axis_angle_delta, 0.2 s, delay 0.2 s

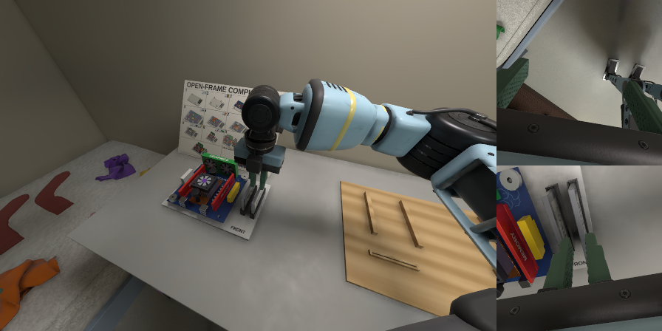R 520 -93 111, 0 0 -100, -53 -85 0, 16. L 358 460 102, -1 0 -100, 0 -100 0, 110. Base. Camera 220 -15 446, 74 -13 -66, -17 -99 0

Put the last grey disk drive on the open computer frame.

right position: -1.4 4.4 8.3; rotation: -0.99 -0.09 -0.07 0.3; gripper: 5.4
left position: 0.0 0.0 0.0
base: 0.0 0.0 0.0
